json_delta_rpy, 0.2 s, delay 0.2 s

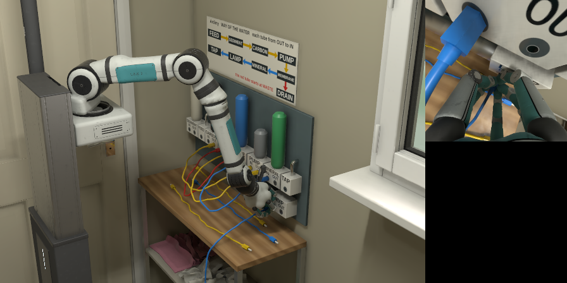R 598 -299 907, 65 19 -74, -26 -85 -45, 9, tips 0 -7 140, 11 -3 143, 3 12 143, -7 16 145, -11 -8 143. Base. Camera -578 -1834 1956, 48 79 -38, 85 -52 -1

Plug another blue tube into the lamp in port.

{"arm": {"position": {"x": 4.7, "y": 0.5, "z": 0.2}, "grip": 0.00, "thumb": {"thumb_x": 0.0, "thumb_y": -21.6, "thumb_z": 13.9}, "index": {"index_x": 25.0, "index_y": -8.0, "index_z": 22.5}, "middle": {"middle_x": 16.5, "middle_y": 22.5, "middle_z": 23.9}, "ring": {"ring_x": -17.5, "ring_y": 21.9, "ring_z": 24.4}, "little": {"little_x": -26.0, "little_y": -10.1, "little_z": 23.9}}, "base": {"forward": -0.3, "left": 0.0, "turn_left": 0.0}}
